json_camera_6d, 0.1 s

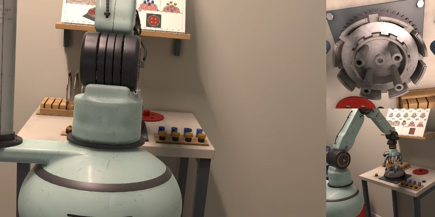R -143 -22 1436, -10 97 24, -84 -21 49, 142, tips 0 -83 147, 71 41 146, -71 41 147. Base. Camera 431, 9 -97 -24
{"arm": {"position": [-0.143, -0.022, 1.436], "rotation": [-0.527, 0.153, -0.836, -0.844, -0.212, 0.493], "gripper": 0.142, "thumb": [0.000, -0.083, 0.147], "index": [0.071, 0.041, 0.146], "middle": [-0.071, 0.041, 0.147]}, "base": [0.000, 0.000, 0.000]}

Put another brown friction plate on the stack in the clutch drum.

{"arm": {"position": [-0.142, -0.037, 1.432], "rotation": [-0.527, 0.152, -0.836, -0.844, -0.211, 0.494], "gripper": 0.142, "thumb": [0.000, -0.084, 0.147], "index": [0.071, 0.041, 0.146], "middle": [-0.072, 0.041, 0.147]}, "base": [0.000, 0.000, 0.000]}
